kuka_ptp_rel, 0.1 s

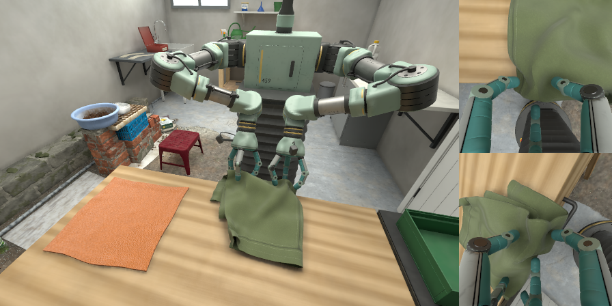R joints 92 22 -116 129 -162 97 92, 446 -75 885, 47 0 -88, -88 9 -47, 60, tips 0 -38 146, 33 19 147, -33 19 146. L joints 92 22 -117 129 -161 96 28, 447 77 884, 47 0 -88, 44 -87 24, 60, tips 0 38 146, 33 -19 147, -33 -19 146. Torso joints 378. Base. Camera 997 13 1358, -80 -19 -57, -23 97 1

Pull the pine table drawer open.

R: PTP_REL {A1 0.92, A2 1.11, A3 1.66, A4 0.76, A5 4.29, A6 -0.16, A7 -1.59}
R: GRIP(59.9)
L: PTP_REL {A1 0.77, A2 1.06, A3 1.50, A4 0.69, A5 4.06, A6 -0.45, A7 -1.45}
L: GRIP(59.8)
